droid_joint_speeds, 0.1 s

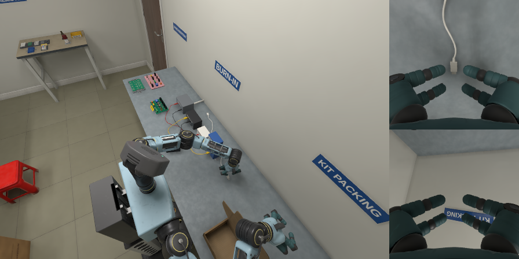R joints 71 92 -38 134 66 -86 -42, 464 -388 392, 77 -28 -58, 24 96 -14, 25, tips 19 -20 109, 19 20 109, -19 20 109, -19 -20 109. L joints 73 5 -80 58 71 -88 -147, 548 13 53, 0 0 -100, 95 -31 0, 25, tips 19 21 109, 19 -21 110, -19 -21 109, -19 21 109. Torso joints 686. Base. Camera 89 -320 1146, 30 55 -78, 89 -46 2

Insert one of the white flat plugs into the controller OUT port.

[0.00, 0.00, 0.00, 0.00, 0.00, 0.00, 0.00, 0.78, 0.000, 0.000, 0.000, 0.000, 0.000, 0.000, 0.000, 0.000, 0.000, 0.000, 0.000, 0.000, 0.00, 0.00, 0.00, 0.00, 0.00, 0.00, 0.00, 0.77, 0.000, 0.000, 0.000, 0.000, 0.000, 0.000, 0.000, 0.000, 0.000, 0.000, 0.000, 0.000, 0.000, 0.000, 0.000, 0.00]
